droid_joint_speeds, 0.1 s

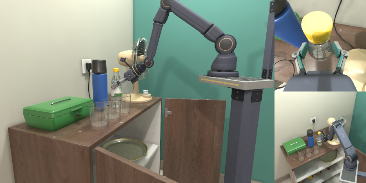R joints -49 47 -5 117 -21 -42 10, 459 418 920, 41 71 -57, 87 -50 0, 78. Camera -558 675 1080, 92 -35 -18, -36 -93 0

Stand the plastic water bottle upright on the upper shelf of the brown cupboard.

[-0.17, 0.01, -0.21, 0.00, -0.07, -0.05, 0.20, 0.40]
